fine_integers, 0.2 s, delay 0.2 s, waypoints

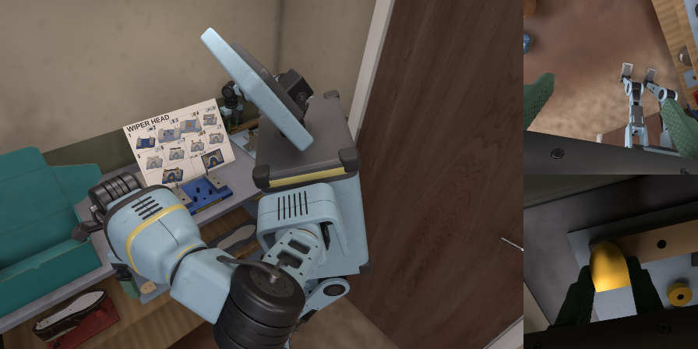R 322 -694 911, -1 -1 -100, -76 -65 1, 33. L 384 340 1185, 0 0 -100, 0 -100 0, 110. Base. Camera 133 712 1770, 1 -77 -64, -100 -4 3
32162,-69365,91056,28398,-13116,-77,3331,38449,33978,118460,31416,5,-5,11000,0,0,0

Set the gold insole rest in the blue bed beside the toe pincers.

31841,-68795,96807,28497,-13000,36,0,38443,33989,118454,31414,5,0,11000,-3,5,1
